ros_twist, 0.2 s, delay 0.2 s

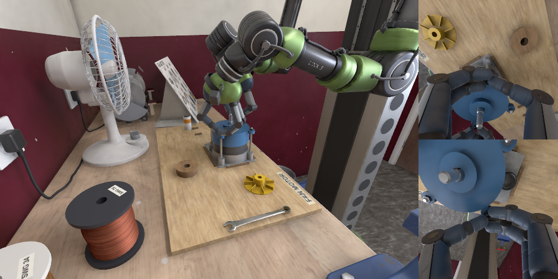R 457 41 111, -2 4 -100, 29 -95 -5, 0, tips 0 -9 128, 12 9 132, -12 2 129. L 555 134 111, 4 -2 -100, 78 -63 4, 0, tips 0 8 129, 12 -4 128, -12 -9 131. Base. Camera 721 562 322, -27 -86 -44, -95 32 -3

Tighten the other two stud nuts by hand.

right_twist: {linear: {x: 0.006, y: 0.007, z: 0.001}, angular: {x: 0.00, y: -0.01, z: -1.83}}
right_gripper: {position: 0.000}
right_thumb: {thumb_x: 0.000, thumb_y: -0.016, thumb_z: 0.035}
right_index: {index_x: 0.000, index_y: 0.015, index_z: 0.027}
right_middle: {middle_x: 0.000, middle_y: 0.011, middle_z: 0.021}
left_twist: {linear: {x: 0.000, y: -0.013, z: 0.000}, angular: {x: -0.02, y: 0.01, z: -1.83}}
left_gripper: {position: 0.000}
left_thumb: {thumb_x: 0.000, thumb_y: 0.021, thumb_z: 0.035}
left_index: {index_x: 0.000, index_y: -0.009, index_z: 0.015}
left_middle: {middle_x: 0.000, middle_y: -0.020, middle_z: 0.022}
cmd_vel: {linear: {x: 0.000, y: 0.000}, angular: {z: 0.00}}
